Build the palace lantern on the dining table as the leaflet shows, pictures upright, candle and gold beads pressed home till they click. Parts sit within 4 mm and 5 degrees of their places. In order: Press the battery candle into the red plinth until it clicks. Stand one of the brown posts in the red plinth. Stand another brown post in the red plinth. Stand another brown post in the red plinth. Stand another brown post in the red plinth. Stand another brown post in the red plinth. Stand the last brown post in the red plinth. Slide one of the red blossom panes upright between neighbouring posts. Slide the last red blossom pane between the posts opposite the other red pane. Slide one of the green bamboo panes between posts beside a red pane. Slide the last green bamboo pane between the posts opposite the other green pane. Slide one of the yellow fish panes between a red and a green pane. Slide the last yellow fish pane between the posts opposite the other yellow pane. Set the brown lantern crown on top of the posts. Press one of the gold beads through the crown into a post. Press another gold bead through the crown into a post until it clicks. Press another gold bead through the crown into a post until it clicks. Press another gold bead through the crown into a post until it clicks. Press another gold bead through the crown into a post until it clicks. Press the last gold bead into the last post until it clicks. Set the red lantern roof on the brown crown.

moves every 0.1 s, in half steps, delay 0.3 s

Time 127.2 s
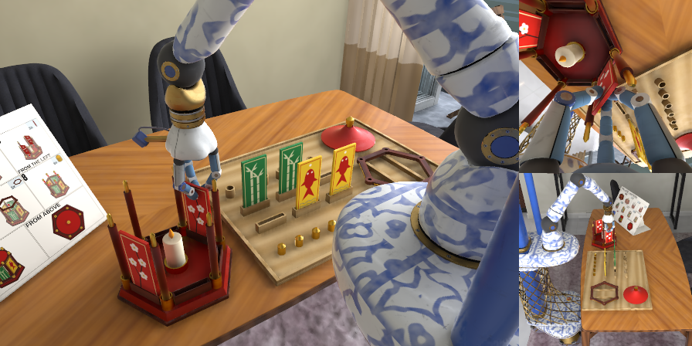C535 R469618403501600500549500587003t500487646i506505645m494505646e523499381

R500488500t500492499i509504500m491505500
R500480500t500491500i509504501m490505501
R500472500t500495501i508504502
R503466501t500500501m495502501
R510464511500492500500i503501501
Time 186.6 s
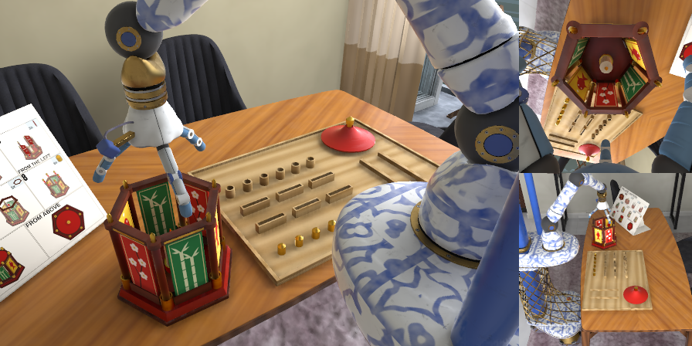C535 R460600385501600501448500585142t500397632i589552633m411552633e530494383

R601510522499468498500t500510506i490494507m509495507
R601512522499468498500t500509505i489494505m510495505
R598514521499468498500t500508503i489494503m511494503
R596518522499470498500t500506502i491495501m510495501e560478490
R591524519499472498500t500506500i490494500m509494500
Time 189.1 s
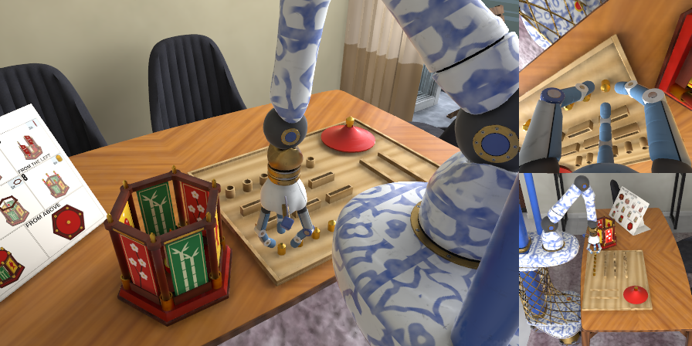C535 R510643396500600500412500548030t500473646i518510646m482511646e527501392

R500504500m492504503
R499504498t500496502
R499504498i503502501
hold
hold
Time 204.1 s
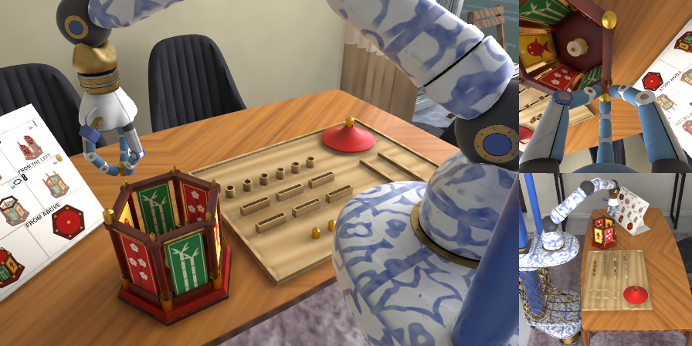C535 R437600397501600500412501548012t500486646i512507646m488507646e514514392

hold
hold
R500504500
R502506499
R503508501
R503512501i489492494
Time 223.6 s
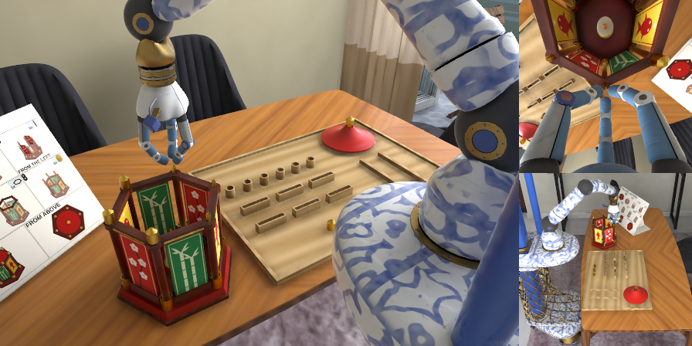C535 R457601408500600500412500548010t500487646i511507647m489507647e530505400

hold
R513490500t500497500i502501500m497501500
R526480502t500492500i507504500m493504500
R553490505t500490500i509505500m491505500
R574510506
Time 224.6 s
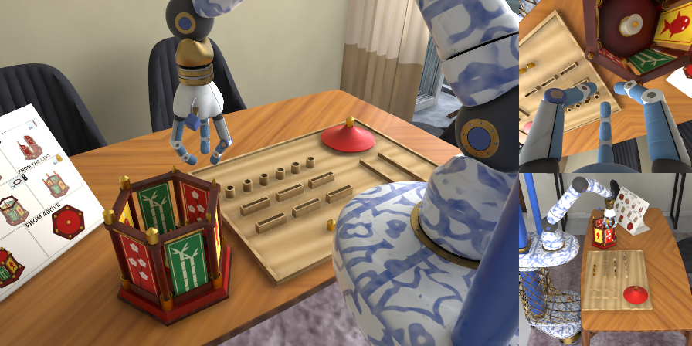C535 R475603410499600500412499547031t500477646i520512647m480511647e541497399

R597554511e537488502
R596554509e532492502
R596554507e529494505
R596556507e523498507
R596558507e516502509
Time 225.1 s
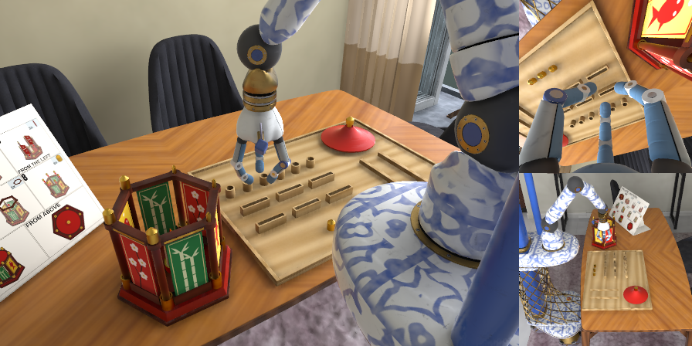C535 R504617412499600500412499547032t500476646i521512647m479512647e554492400

R591560507e508506512
R587562506e496512514
R573560504e479516514
R556554504e465516508
R537544502
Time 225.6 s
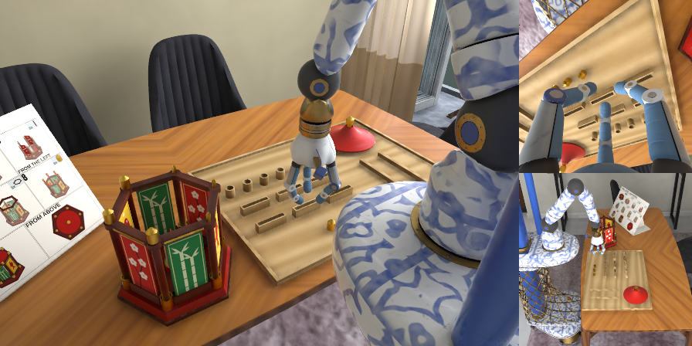C535 R527631413499600500412500547032t500476646i521512647m479512647e557493403

R519534500
R508520499
hold
hold
hold
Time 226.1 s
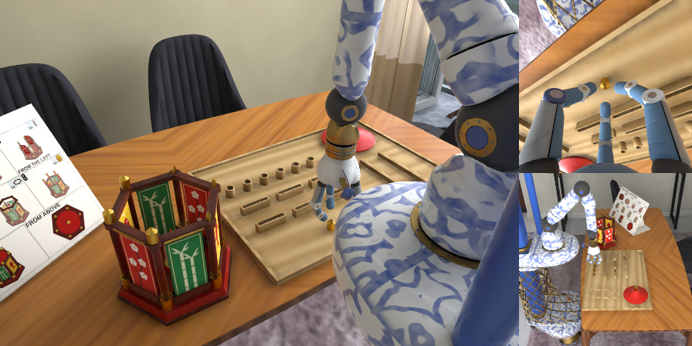C535 R539643414500600499412500547032t500476646i521512647m479512647e545500406

hold
R498520501
R498536501
R497540499
R500532500
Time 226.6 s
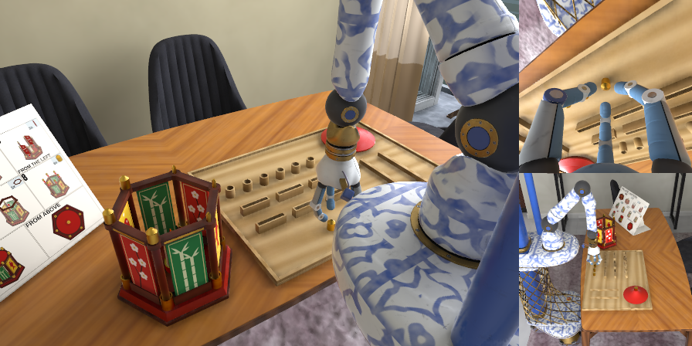C535 R539644414500600500412500547032t500476646i521512647m479512647e543501406

R502518499
hold
hold
hold
R500504500t500503500i497498500m503499500
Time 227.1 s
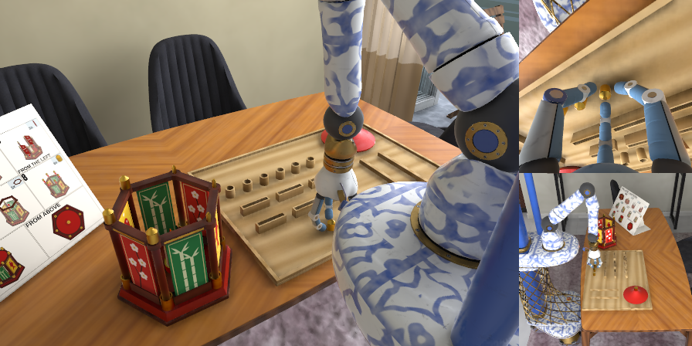C535 R538650414500600500412500547032t500476646i521512647m479512647e533507406

R500506500t500508500i492496500m508496500
Rt500502500i498499499m502499499
Rt500505498i493496497m507496497
Rt500504500i496498500m504498500
Ri497498501m502498501
Rt500497501i503501501m502499501
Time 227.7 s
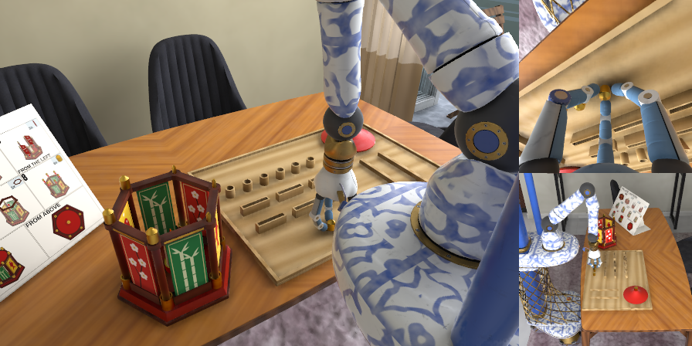C535 R538650414500600500412500547021t500482647i516509647m484509647e533508406

R501502497t500501499i497498498m502499499
Rt500506497i493495496m507496496
R500502500t500508497i491495496m507496496
Rt500505498i494497497m505497497
Rt500506498i493496497m506496497
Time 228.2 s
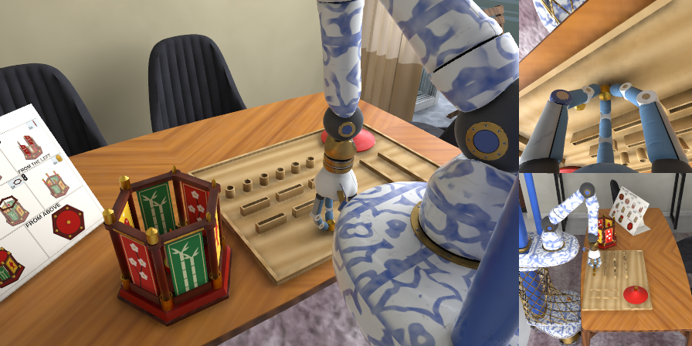C535 R538650414500600500412500547016t500482647i514508646m488507646e533507406

R499500498t500507497i492495496m508495496
R499486496
R494468496
R475452496m507496496
R453440497i491494496m508495496
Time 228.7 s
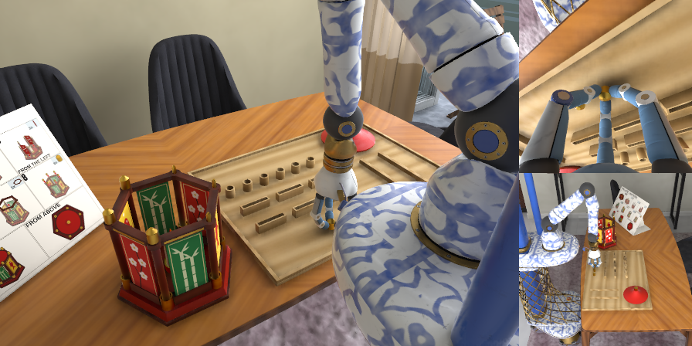C535 R538649414500600500412500547013t500485646i512508646m489507645e535506406

R434438498t500508496i490493495m509494495
R421440493t500510496i489493494m510494494
R415446492t500510495i488492493m511494493e530482490
R410448491e514488491
R408450492m511494494e499492490
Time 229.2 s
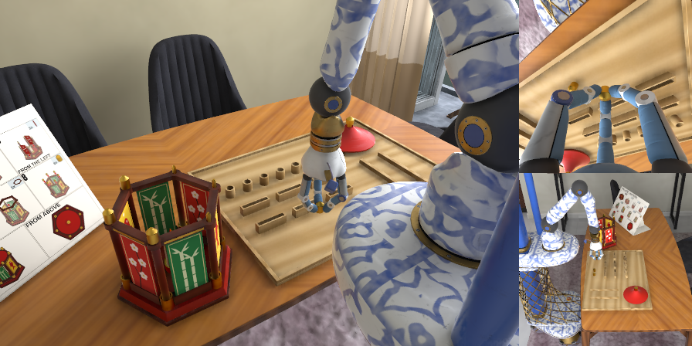C535 R527634414500600501412500547012t500485646i512507646m489506645e554495404

R406450492e490496489
R406450492e486498490
R408450492e480502492
R408452492e477504493
R408452492e470508493
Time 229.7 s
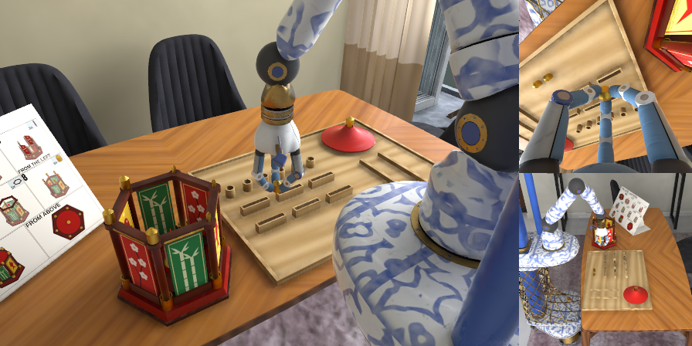C535 R502619412500600500412500548012t500485646i512507646m489507645e552494402

R408452490e466510495
R408456490
R408460492m510493495
R415468492
R427482491
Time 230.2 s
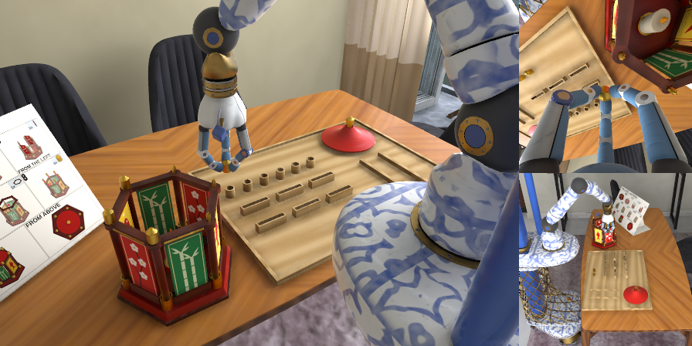C535 R477605410500600500412500547012t500485646i512507646m489507645e542497401

R443496494
R465510497
R485520499t500506497i492494495m506496496
R496516499
Rt500507497
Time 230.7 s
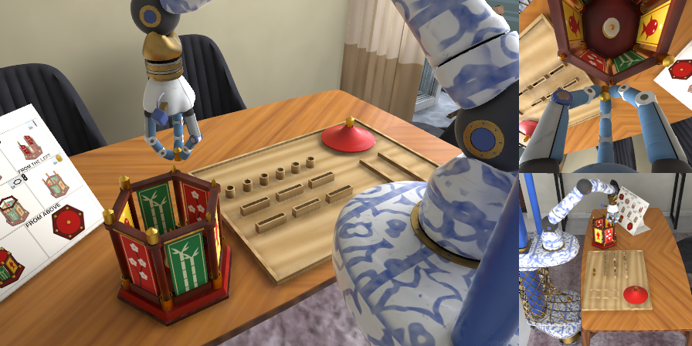C535 R458599408501600500412501548012t500485646i512507646m489507646e531504401

hold
hold
hold
hold
hold
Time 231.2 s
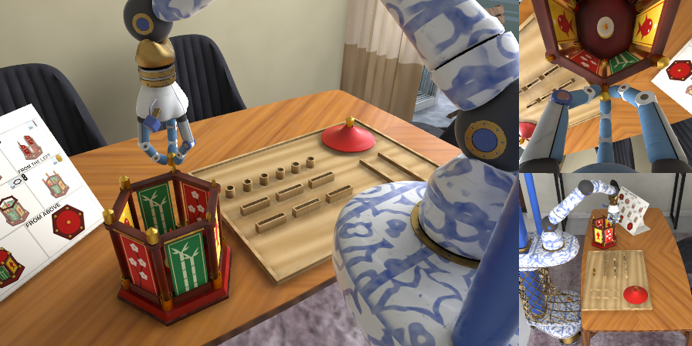C535 R457602408500600500412500548012t500484646i512507646m489506645e530505401

R501506502
R501510504
R501512504
R501512502
R500512500
R500514500
R502514499
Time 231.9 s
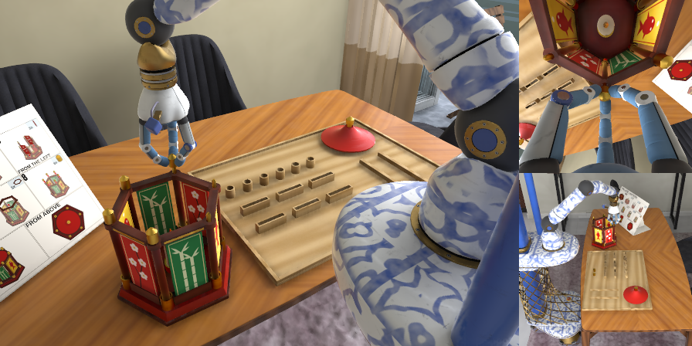C535 R457603409500600500412500548012t500484646i512507646m489506645e530506402

R502514499
R500514500
R500514500
R500514500
R500516500t499509496i491493495m507495497
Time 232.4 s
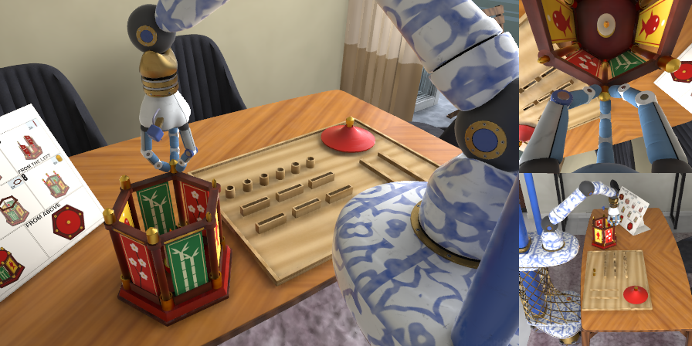C535 R457607409500600500412500547012t500484646i512507646m489506645e529507402

Rt499510496i490492494m509494496
Rt499510495i489492493m510494495
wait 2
R500508500t500507497i493494496m506496497
R500504500t500501499i498499499m501499499
R500504500t500499500i501500500m499500500
R500504500t500499500i501500500m499501500
R500502500t500498500i501501500m498501500
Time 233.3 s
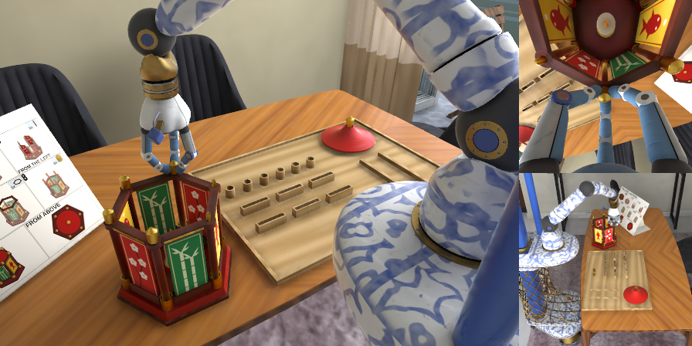C535 R457607409500600500412500548012t500485645i511507645m489507645e529507402

R500496500t500498500i502501500m498501500
R500482500t500494500i506503500m494503500
R502470499t500495501i506503501m494503501
R511460501t500496501i505503501m495503501e524478496
R524456502m497502501
R549472506i502501501
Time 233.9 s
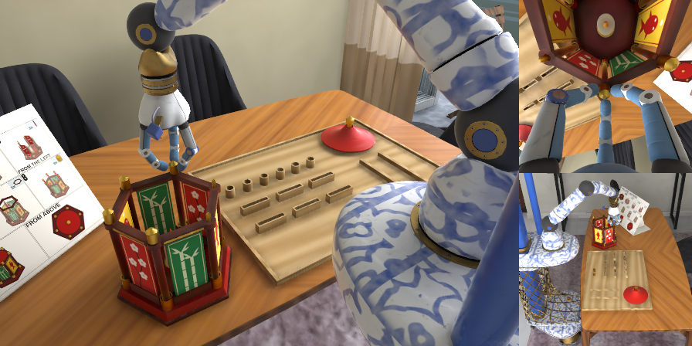C535 R457603409500600500412500548025t500478646i517510645m483510645e530506401

R570496507
R586520510
R596536513m499500500
R600546514
R599550512e551480499
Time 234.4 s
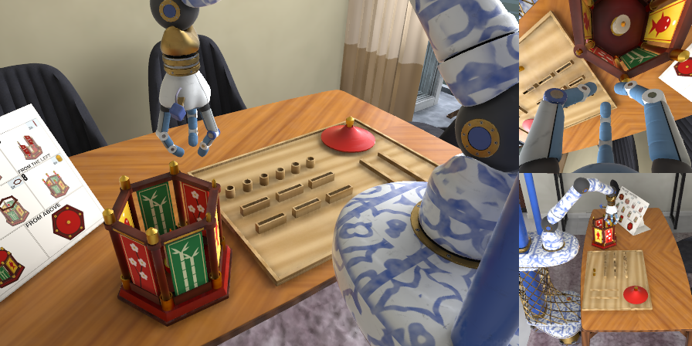C535 R469598410499600500412499547031t500476647i520512647m480512646e539498400

R597550511e547484501
R596550513e542486500
R596550513e538490500
R598552513e536492500
R595552512e533494503
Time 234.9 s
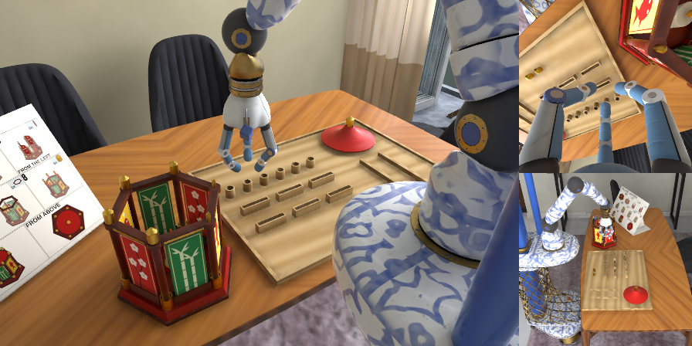C535 R496610413499600500412499547031t500476647i520512647m479512646e553492400

R595552512e528498507
R596554513e525502510
R596554513e522506514
R592556510e514508516
R588556510501502497500e504512518
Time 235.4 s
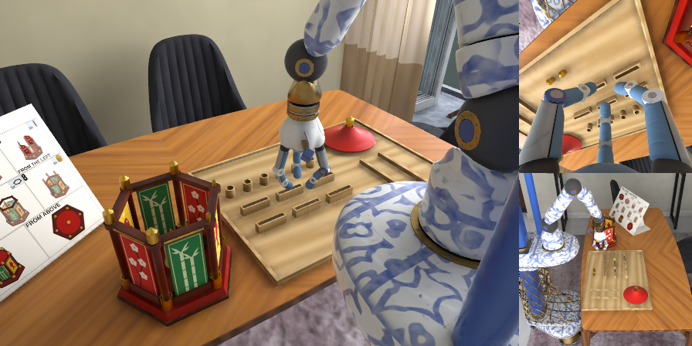C535 R524625417499600500412499547031t500476647i520512647m479512646e562492403

R575554508
R560550507
R538540506
R518532504
R507520502
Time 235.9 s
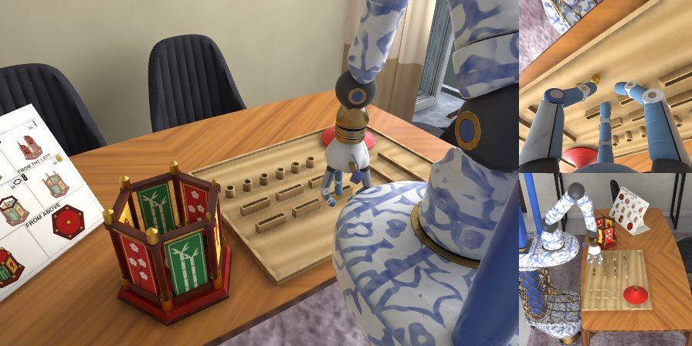C535 R545637419500600499412500548031t500476647i520512647m479512646e563496409

hold
hold
hold
hold
hold
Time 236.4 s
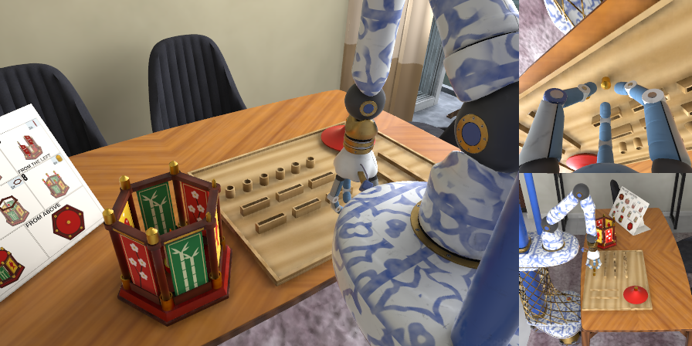C535 R549643420500600500412500548031t500476647i520512647m479512646e555500411

hold
R499506496
hold
hold
hold
R499524496
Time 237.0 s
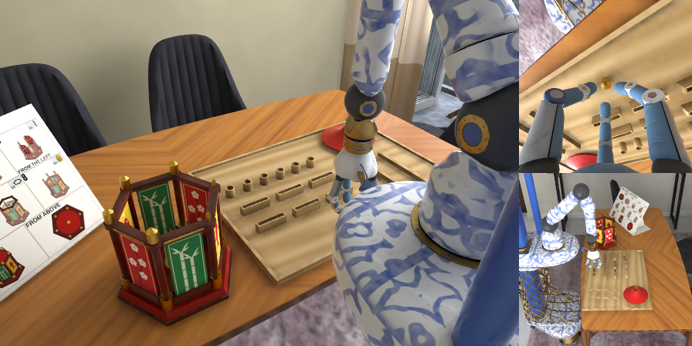C535 R548643420500600500412500548031t500476647i520512647m479512646e554500410

R498540494501500502500
R497540497
R500530500
R503520501
hold
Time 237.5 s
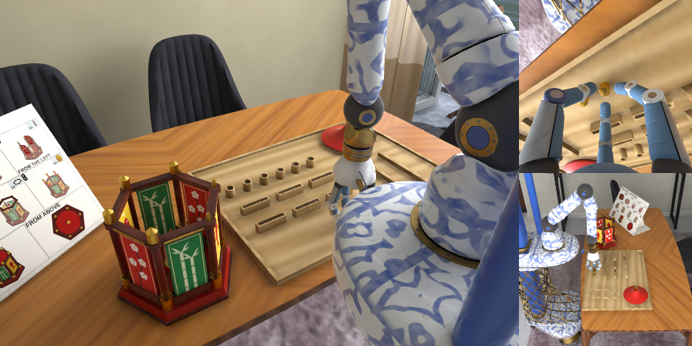C535 R548648419500600500412500548031t500476647i520512647m479512646e545504410

hold
R499502498
Rt500503500i498498500m502499500
R499504498t500508500i493495500m507496500
R501506497t500502500i498499500m502499500
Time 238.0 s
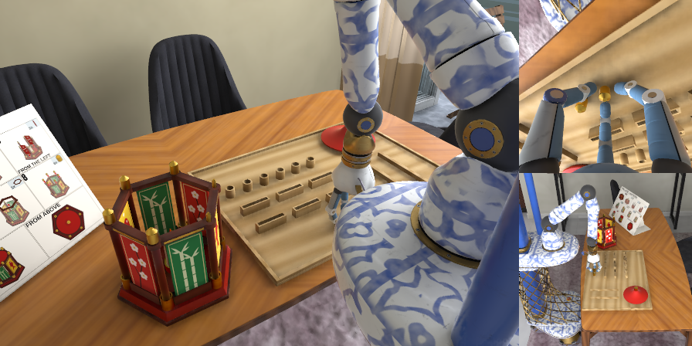C535 R548651419500600500412500548031t500476647i520512647m479512646e538508411

Rt500505498i493496497m507497497
Rt500504500i496498500m503498500
hold
Rt500503501i498499501m502499501
R500502500t500501499i498499499m501499499
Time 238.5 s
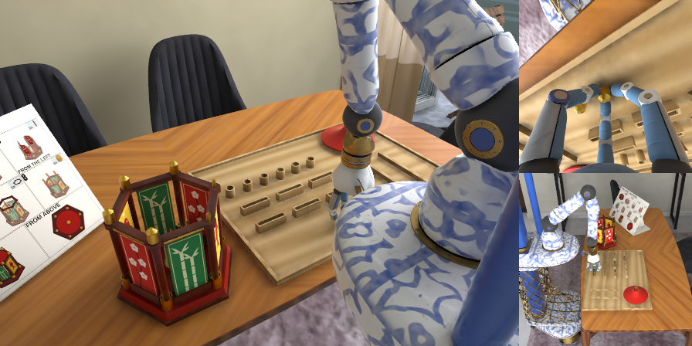C535 R548651419500600500412500548018t500483646i514508645m485509645e537509411

Rt500505497i494496496m506497497
Rt500508496i490494494m510494495
Rt500509496i489493494m511494494
Rm511494494
Ri489494494
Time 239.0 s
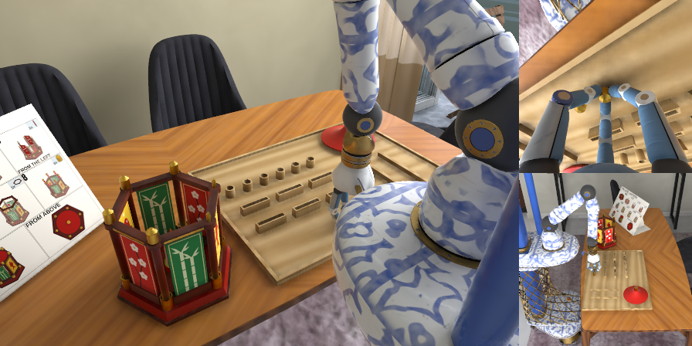C535 R548651419500600500412500548013t500485646i512507646m487507646e538508411

Rt500509496
Rm511493494
R501502497i489493493
R502500499
Rm512493493
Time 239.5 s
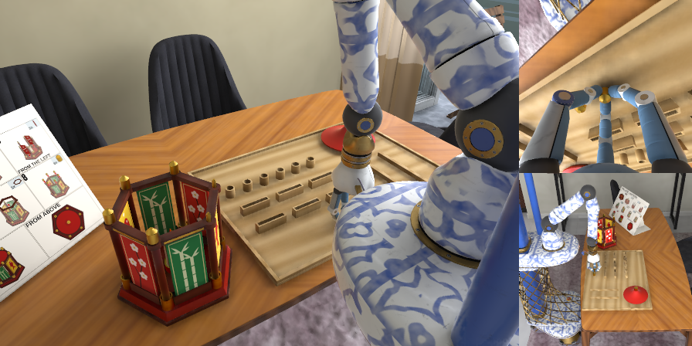C535 R548651419500600500412500548012t500486646i511507646m487507646e538508411

hold
R499504498
hold
R497494497
R494478496
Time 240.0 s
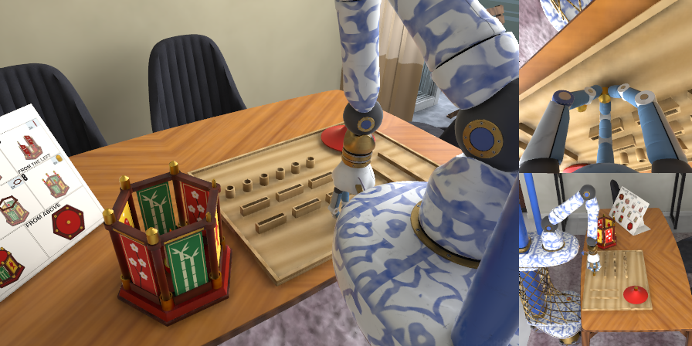C535 R548650419500600500412500548012t500486646i511506645m487507645e538508411

R480464490
R457454481t500510495i489495494
R438446473
R426444469i489499496m512491493
R418446465
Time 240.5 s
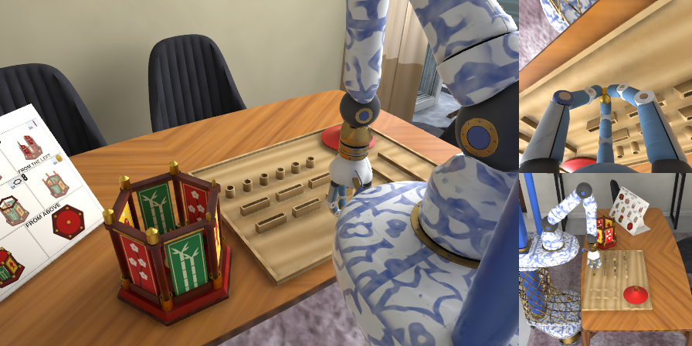C535 R543642418500600501412500548011t500486646i512504645m487508646e548500408

R414448464
R414448464
R414448464t500507496i488499495m512491492
R413450458
R417450450e495486474
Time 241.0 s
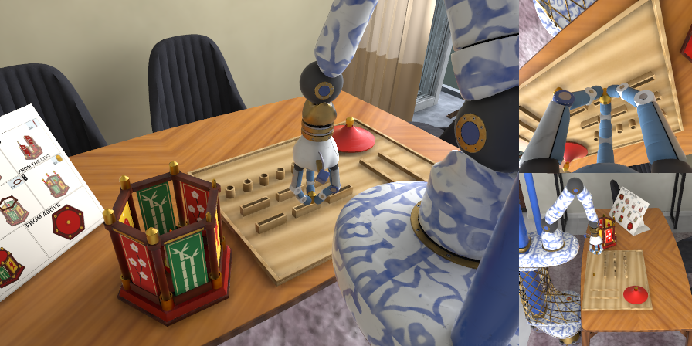C535 R521626409500600501412499548011t500487645i511505645m486508646e556491400

R423448442
R429448436498500501500
R432450431
R433452430
R436456431
